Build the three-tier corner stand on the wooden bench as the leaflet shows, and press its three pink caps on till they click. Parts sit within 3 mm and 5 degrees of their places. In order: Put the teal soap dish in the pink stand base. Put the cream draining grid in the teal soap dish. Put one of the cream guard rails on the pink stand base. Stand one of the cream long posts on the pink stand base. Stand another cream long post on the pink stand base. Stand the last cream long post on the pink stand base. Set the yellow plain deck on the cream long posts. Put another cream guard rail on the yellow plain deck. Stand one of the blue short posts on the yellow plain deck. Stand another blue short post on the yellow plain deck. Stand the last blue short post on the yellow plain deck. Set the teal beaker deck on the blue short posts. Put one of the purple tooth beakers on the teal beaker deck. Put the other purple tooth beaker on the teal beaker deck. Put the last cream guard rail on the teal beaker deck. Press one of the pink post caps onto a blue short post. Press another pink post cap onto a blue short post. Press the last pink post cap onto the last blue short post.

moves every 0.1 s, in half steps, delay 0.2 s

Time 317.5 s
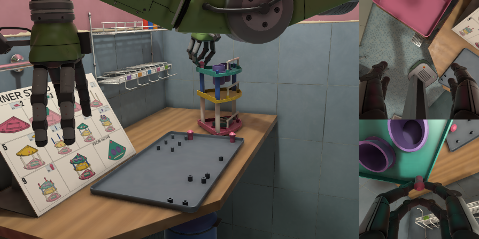C516 R519539591483595525418500443016t518485645i518516645m482505642r482495642e573491513 L455538379500600500490500600126t518574647i518426647m482426647r482574647e528498386

R502502498
R502500498
hold
hold
Rt500513495i500481492m500488494r500511494
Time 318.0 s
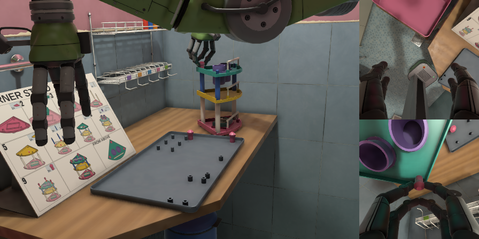C516 R519538591484596524418500443016t519484645i518516646m482505642r482495642e573491513 L455538379500600500490500600126t518574647i518426647m482426647r482574647e528498386

Rt500500499i500499500m500499500r500501500
Rt500499500i500501500m500501500r500499500
Rt500499500i500501500m500501500r500499500
Rt500499500i500502500m500502500r500499500
Rt500498500i500502500m500502500r500498500
Rt500491500i500508500m500513502r500487502
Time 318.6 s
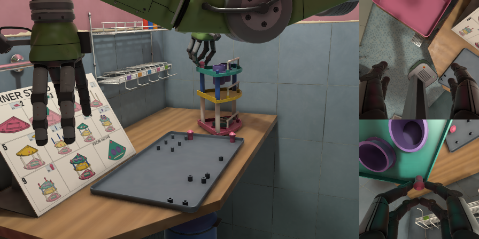C516 R519539590483596524418500443020t519482646i518518646m482507642r482493643e573491512 L455537379500600500490500600126t518574647i518426647m482426647r482574647e528498386

Rt500490501i500510501m500515503r500485503
Rt500494501i500510501m500515503r500485503
Ri500503500m500510502r500491502
R502490498t500501500i500499500r500495501
R504478498m500503501r500497501
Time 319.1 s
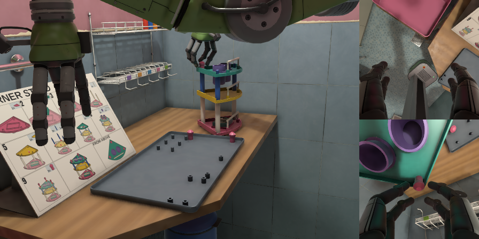C516 R519539590483596524418500443039t519473646i518527647m482520645r482479645e573491512 L455537379500600500490500600126t518574647i518426647m482426647r482574647e528498386

R508466492500504500500
R513460479500510500500
R522460459500516500500
R533462438500524500500
R542468422500530500500
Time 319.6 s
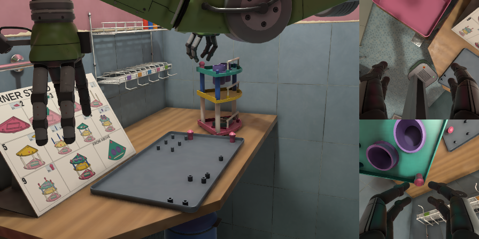C516 R520534590484596525417500445037t519474646i518527646m482526646r482474647e574490511 L455537379500600500490500600126t518574647i518426647m482426647r482574647e528498386

R545474413500534500500
R549480409498536500500
R549484407498538498500
R549486409498538498500e531518438 Le498498500
R547488409498538498500e529524444
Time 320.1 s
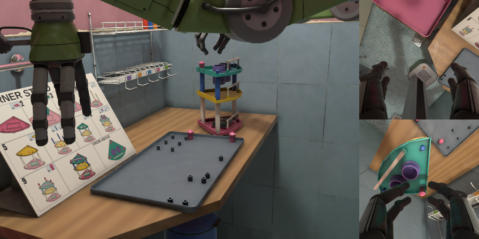C516 R530525570490595529405499469037t519474646i518526646m482526646r482474647e582493495 L455537379500600500490500600126t518574647i518426647m482426647r482574647e528498386

R545494411496536498500e529526448 Le500500500
R542500418496534498500e529518452
R532512430498530500500e526520461 Le500498500
R521524445498524498500e522518469
R512542461498518498500e517520477
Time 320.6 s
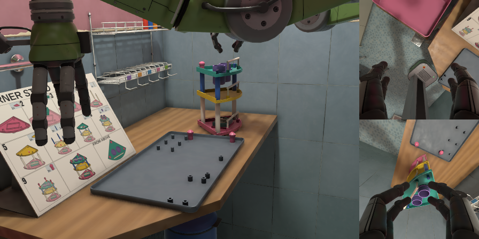C516 R541523549499595531400499498037t519474646i518526646m482526646r482474647e590499480 L455537379500600500490500600126t518574647i518426647m482426647r482574647e528498386

R503560476498512498500e513530483 Le498502500
R499580486498510500500
R498594492498510500500
R502604496500510500500
R502606496500510502500
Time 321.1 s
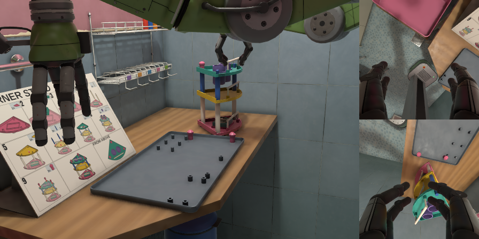C516 R544535538505595530401500516037t519474646i518526646m482526646r482474647e595506473 L455537379500600500490500600126t518574647i518426647m482426647r482574647e528498386

R502606496500510502500
R502606496500508500500
R500602498502508500500
R500594500502508502500
R502582500502506502500
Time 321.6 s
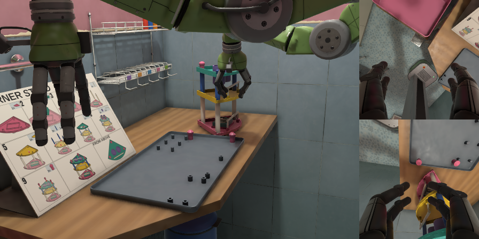C516 R544560537508596528403500525037t519474646i518526646m482526646r482474647e598516471 L455537379500600500490500600126t518574647i518426647m482426647r482574647e528498386

R504568500500504502500
R502552500500504502500
R502538500
R502524500
R502510498
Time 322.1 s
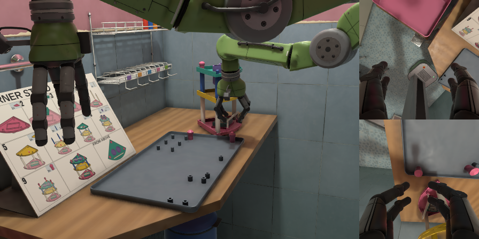C516 R544583537509596528405500531037t519474646i518526646m482526646r482474647e598521471 L455537379500600500490500600126t518574647i518426647m482426647r482574647e528498386

hold
hold
hold
R502506500e500490500
R502512500
R502518500500498500500
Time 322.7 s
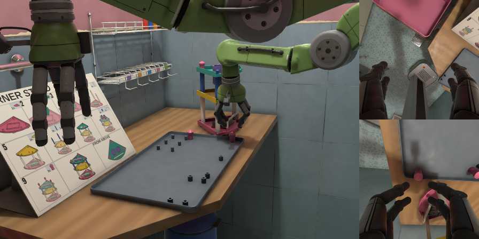C516 R544586537509595528405500531037t519474646i518526646m482526646r482474647e598522470 L455537379500600500490500600126t518574647i518426647m482426647r482574647e528498386

R502524498
R502524500
R502524500
R502518500
R502514498
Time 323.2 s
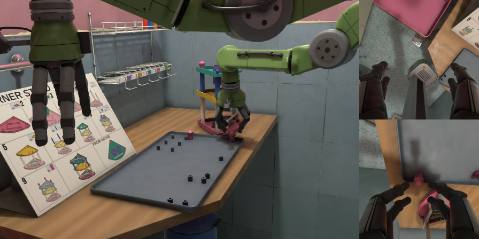C516 R544591537509595528405500530037t519474646i518526646m482526646r482474647e598521471 L455537379500600500490500600126t518574647i518426647m482426647r482574647e528498386

R502508500
R502502500
hold
hold
Rt500505500i500495500m500495500r500506500
